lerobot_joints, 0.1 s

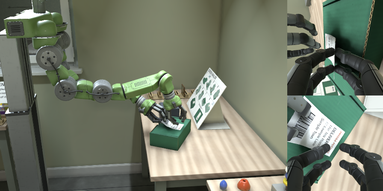R joints 0 19 50 35 34 -100 27, 700 -186 908, 35 6 -94, 93 6 35, 16, tips 18 -16 147, 18 16 147, -18 16 147, -18 -16 147. L joints -28 -4 43 59 20 -47 3, 637 -119 886, 70 -47 -53, -45 30 -85, 0, tips 18 5 147, 18 -8 147, -18 -8 146, -18 6 146. Torso joints 708. Base. Camera 265 -1640 1599, 16 93 -34, 98 -17 -2
{"right_j1.pos": 0.4, "right_j2.pos": 19.1, "right_j3.pos": 49.5, "right_j4.pos": 35.0, "right_j5.pos": 34.5, "right_j6.pos": -99.9, "right_j7.pos": 26.6, "right_grip.pos": 13, "right_thumb_x.pos": 18.4, "right_thumb_y.pos": -16.1, "right_thumb_z.pos": 146.6, "right_index_x.pos": 18.4, "right_index_y.pos": 16.0, "right_index_z.pos": 146.7, "right_middle_x.pos": -18.4, "right_middle_y.pos": 15.8, "right_middle_z.pos": 146.6, "right_ring_x.pos": -18.4, "right_ring_y.pos": -15.9, "right_ring_z.pos": 146.7, "left_j1.pos": -27.7, "left_j2.pos": -4.3, "left_j3.pos": 42.7, "left_j4.pos": 59.2, "left_j5.pos": 20.1, "left_j6.pos": -46.7, "left_j7.pos": 2.9, "left_grip.pos": 0, "left_thumb_x.pos": 18.1, "left_thumb_y.pos": 5.3, "left_thumb_z.pos": 146.8, "left_index_x.pos": 18.4, "left_index_y.pos": -7.5, "left_index_z.pos": 147.1, "left_middle_x.pos": -18.4, "left_middle_y.pos": -7.8, "left_middle_z.pos": 145.9, "left_ring_x.pos": -18.4, "left_ring_y.pos": 5.6, "left_ring_z.pos": 146.1, "t1.pos": 708.4, "forward.pos": 0.0, "left.pos": 0.0, "turn_left.pos": 0.0}

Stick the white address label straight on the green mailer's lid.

{"right_j1.pos": -3.4, "right_j2.pos": 29.9, "right_j3.pos": 40.9, "right_j4.pos": 27.0, "right_j5.pos": 27.6, "right_j6.pos": -96.6, "right_j7.pos": 34.1, "right_grip.pos": 13, "right_thumb_x.pos": 18.3, "right_thumb_y.pos": -16.3, "right_thumb_z.pos": 146.6, "right_index_x.pos": 18.4, "right_index_y.pos": 16.1, "right_index_z.pos": 147.0, "right_middle_x.pos": -18.4, "right_middle_y.pos": 16.1, "right_middle_z.pos": 146.7, "right_ring_x.pos": -18.4, "right_ring_y.pos": -16.0, "right_ring_z.pos": 146.9, "left_j1.pos": -28.0, "left_j2.pos": -1.7, "left_j3.pos": 45.2, "left_j4.pos": 56.2, "left_j5.pos": 21.1, "left_j6.pos": -56.9, "left_j7.pos": 7.6, "left_grip.pos": 0, "left_thumb_x.pos": 18.1, "left_thumb_y.pos": 0.2, "left_thumb_z.pos": 144.5, "left_index_x.pos": 18.4, "left_index_y.pos": -1.2, "left_index_z.pos": 144.8, "left_middle_x.pos": -18.4, "left_middle_y.pos": -3.8, "left_middle_z.pos": 144.2, "left_ring_x.pos": -18.4, "left_ring_y.pos": 2.4, "left_ring_z.pos": 145.0, "t1.pos": 708.3, "forward.pos": 0.0, "left.pos": 0.1, "turn_left.pos": 0.0}
